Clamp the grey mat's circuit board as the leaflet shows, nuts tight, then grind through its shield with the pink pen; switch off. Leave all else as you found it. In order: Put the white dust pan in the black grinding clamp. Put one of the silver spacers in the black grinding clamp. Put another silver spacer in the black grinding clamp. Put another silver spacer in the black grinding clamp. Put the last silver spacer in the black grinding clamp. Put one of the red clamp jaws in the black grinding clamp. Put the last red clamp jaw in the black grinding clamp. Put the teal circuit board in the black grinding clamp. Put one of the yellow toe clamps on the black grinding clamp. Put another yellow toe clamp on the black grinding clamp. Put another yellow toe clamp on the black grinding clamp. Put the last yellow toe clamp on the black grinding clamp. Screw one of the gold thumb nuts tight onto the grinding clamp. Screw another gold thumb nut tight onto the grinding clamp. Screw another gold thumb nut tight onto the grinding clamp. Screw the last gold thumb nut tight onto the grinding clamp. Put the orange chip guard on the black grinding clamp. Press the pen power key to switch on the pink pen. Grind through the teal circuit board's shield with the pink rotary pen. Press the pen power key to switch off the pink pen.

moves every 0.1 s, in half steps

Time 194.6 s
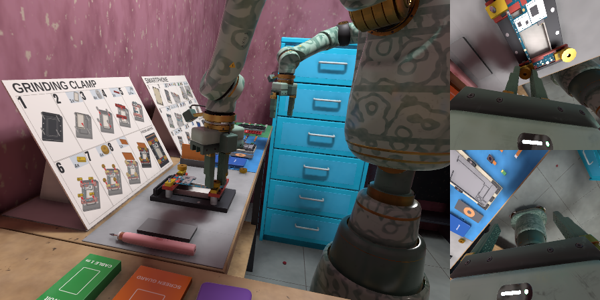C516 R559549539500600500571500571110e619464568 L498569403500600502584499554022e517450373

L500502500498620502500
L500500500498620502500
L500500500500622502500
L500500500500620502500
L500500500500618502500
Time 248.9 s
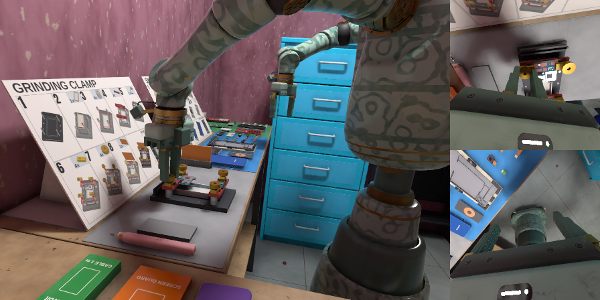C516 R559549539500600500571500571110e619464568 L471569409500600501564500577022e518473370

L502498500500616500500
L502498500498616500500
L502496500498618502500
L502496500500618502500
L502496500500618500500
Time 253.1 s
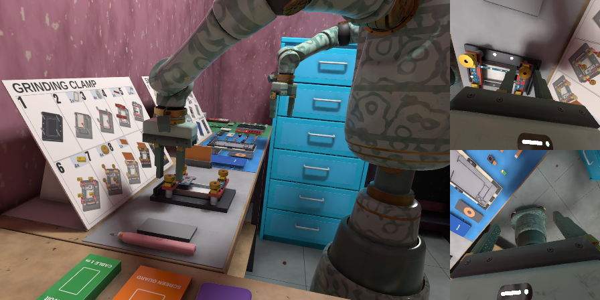C516 R559549539500600500571500571110e619464568 L471569408500600501401500512035e518474370

L502498500500388500500
L502500500500408500500
L500500500500434500500
L500500500500464500500
L502498500500488500481
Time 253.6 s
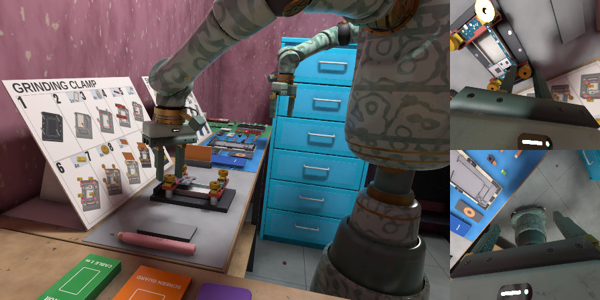C516 R559549539500600500571500571110e619464568 L471569409500600500419500442035e518474370

L502498500
hold
hold
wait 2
L502500500500550500490
L502500500500598500500
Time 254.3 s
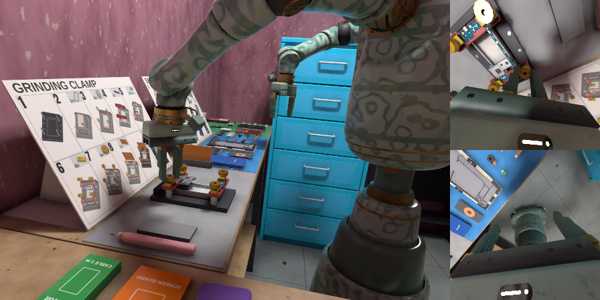C516 R559549539500600500571500571110e619464568 L471569409500600500411500454022e518474370

L502498500500614500500
L502498500500616500500
L502498500500618500500
L502498500500618500500
L500498500500616500500
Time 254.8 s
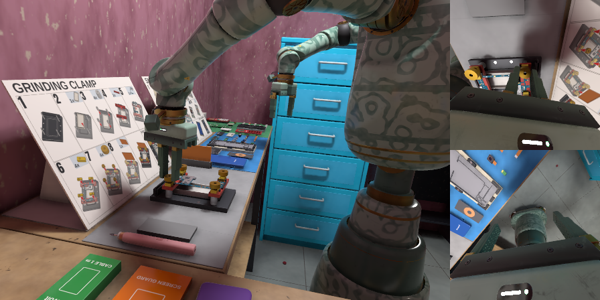C516 R559549539500600500571500571110e619464568 L471569409500600501418499557022e518474370

L500498500500616500500
L500498500500618502500
L500498500500618502500
L500498500500616502500
L500498500500616502500
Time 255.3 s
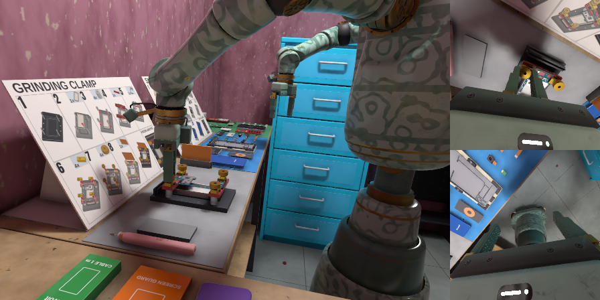C516 R559549539500600500571500571110e619464568 L471569409500600501513499599022e518474370

L500498500500618502500
L500498500500618500500
L500498500500618500500
L500498500500618502500
L502498500500618502500
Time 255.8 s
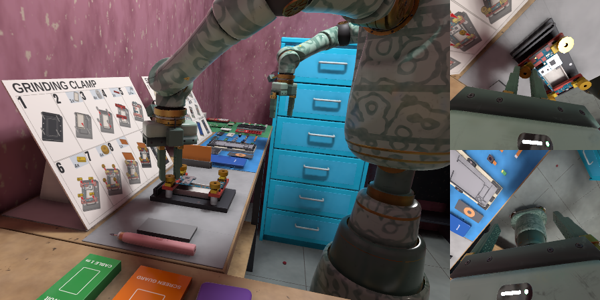C516 R559549539500600500571500571110e619464568 L471569409500600501595500532022e518474370

L502498500500616502500
L502498500498616502500
L502498500498618502500
L502498500500618500500
L502498500500616500500
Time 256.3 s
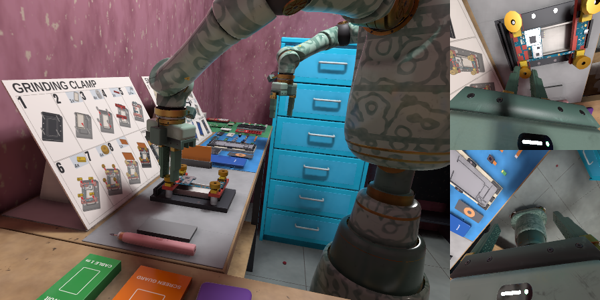C516 R559549539500600500571500571110e619464568 L471569409499600501572501430022e518473370

L502498500500616500500
L502498500500614500500
L502498500500594500500
L502498500500566500500
L502498500500536500500
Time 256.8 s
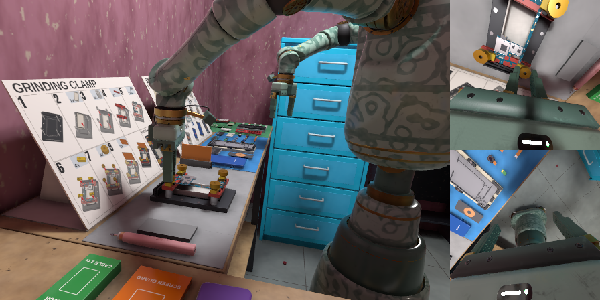C516 R559549539500600500571500571110e619464568 L471569409500600501489501401022e518474370

L502498500500512500513
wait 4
L500498500
hold
hold
hold
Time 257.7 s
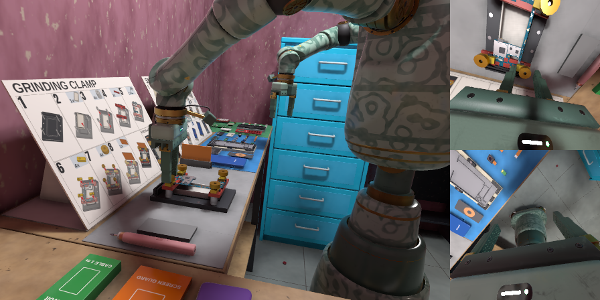C516 R559549539500600500571500571110e619464568 L471569409500600501484501401035e518473370

L500500500500452500500
L500500500500402500500
L502498500500384500500
L502498500500384500500
L500498500500384500500
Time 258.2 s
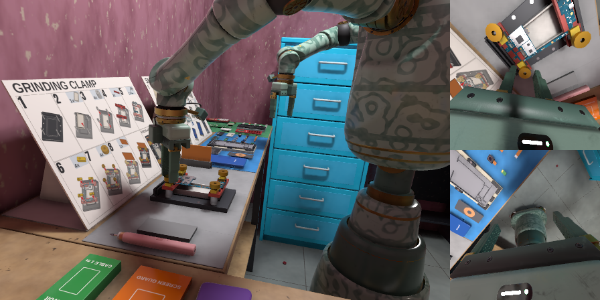C516 R559549539500600500571500571110e619464568 L471569409500600501559501419035e518473370

L500500500500382500500
L500500498500382500500
L502500498500382500500
L502498500502384500500
L500498500502384500500
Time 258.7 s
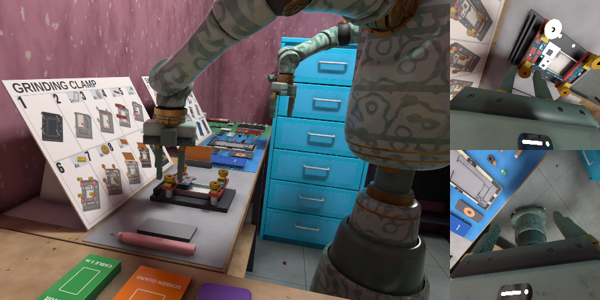C516 R559549539500600500571500571110e619464568 L471569408500600501599500516035e518474369

L500498500500382500500
L502500500500382500500
L502500500500384500500
L500498500500384500500
L500498500500382500500
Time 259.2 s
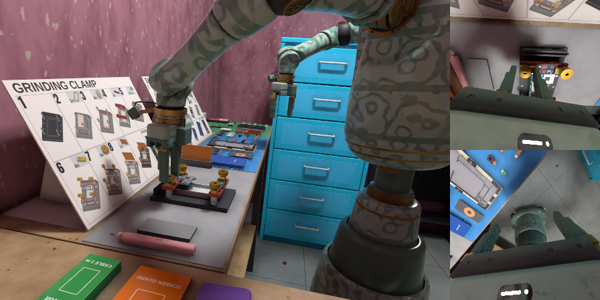C516 R559549539500600500571500571110e619464568 L471569409500600501530499595035e518474369

L500500500500384500500
L500500500500384500500
L502498500500384500500
L502498500500382500500
L500498500500382500500
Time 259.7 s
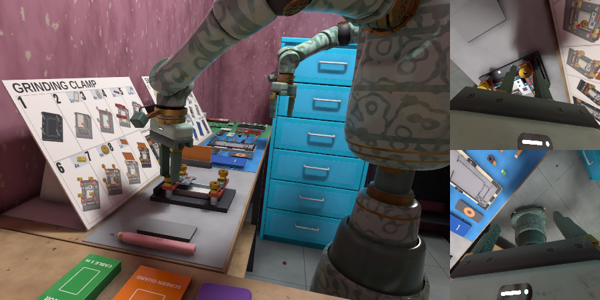C516 R559549539500600500571500571110e619464568 L471569409500600500429499570035e518474369

L500500500502384500500
L502500500502382500500
L502500498500384500500
L500498500500386500500
L500498500500406500500
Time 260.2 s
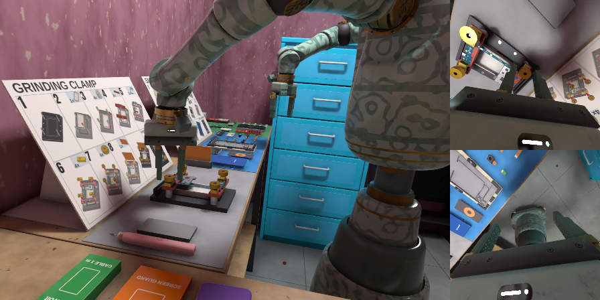C516 R559549539500600500571500571110e619464568 L471569409499600501405499470035e518474369

L500498500500434498500
L502500500502466500500
L502500500502488500481
L502498500500498500500
L500498500
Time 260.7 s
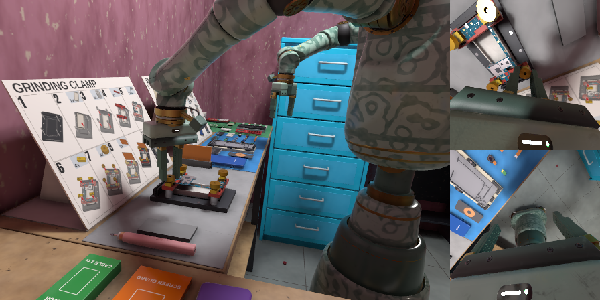C516 R559549539500600500571500571110e619464568 L471569408500600501419500441022e518474369

hold
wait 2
L500498500500500500490
L500498500500508500500
L500498500500550500500
L500498500500594500500
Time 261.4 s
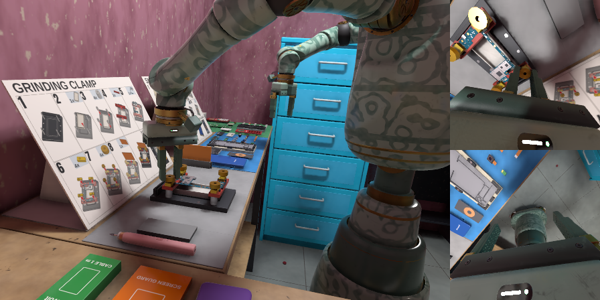C516 R559549539500600500571500571110e619464568 L471569408500600501407500464022e518474369

L500498500500614500500
L500498500500616502500
L502498502500616502500
L502498502498618502500
L502498502500618502500
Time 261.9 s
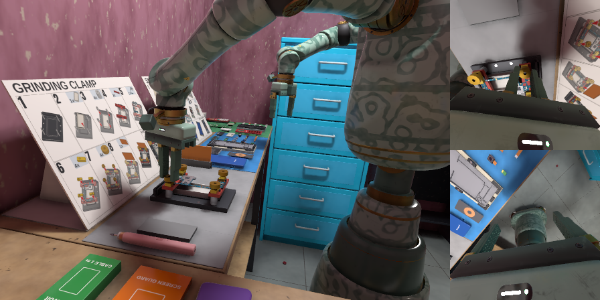C516 R559549539500600500571500571110e619464568 L471569408500600500425499566022e518474369

L502498500500616500500
L502498500500618500500
L502498500500618500500
L502498500500618502500
L502498500500616502500
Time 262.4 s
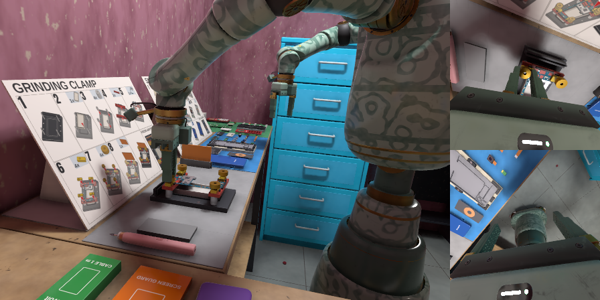C516 R559549539500600500571500571110e619464568 L471569409499600501525499597022e518474369

L502498500500618500500
L502498500498618500500
L502498500498618500500
L502498500500618500500
L502498500500616500500
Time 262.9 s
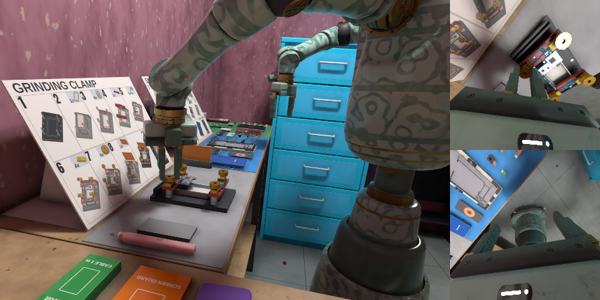C516 R559549539500600500571500571110e619464568 L471569409500600501597500523022e518474370

L502498498500618502500
L502498500500620502500
L502498500500620500490
L502498500498620500490
L502498500498620500500
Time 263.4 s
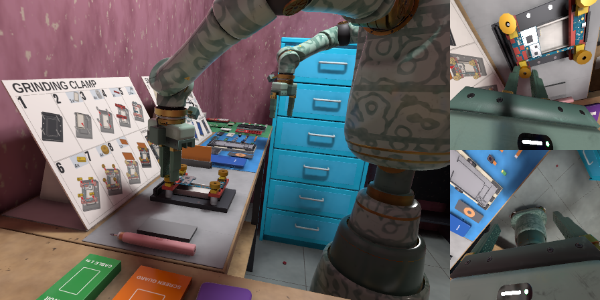C516 R559549539500600500571500571110e619464568 L471569409499600500565501424024e518474369

L500498500500620500500
L500498498500614500500
L500498500500594500500
L502498500500568500500
L502498500500538500500
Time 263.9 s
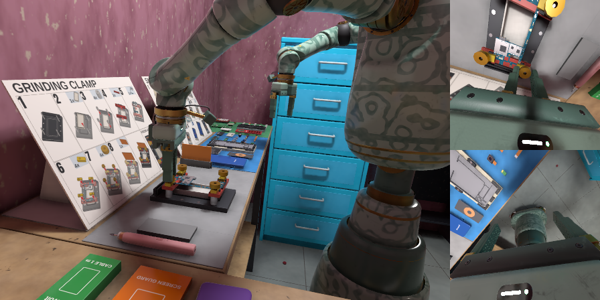C516 R559549539500600500571500571110e619464568 L471569409500600501487501401024e518474369

hold
hold
hold
L500498500500502500510
L500498500500502500507
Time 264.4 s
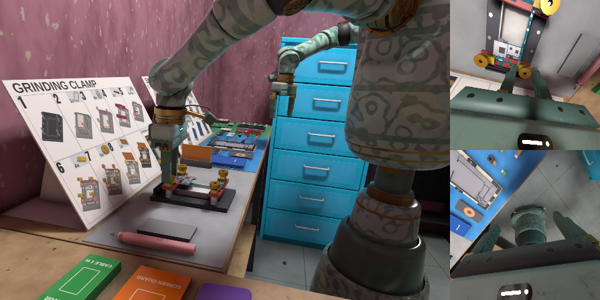C516 R559549539500600500571500571110e619464568 L471569409500600501484501401033e518474370

hold
hold
L500492500500498500500
L500480500500494500500
L503468508500478500500
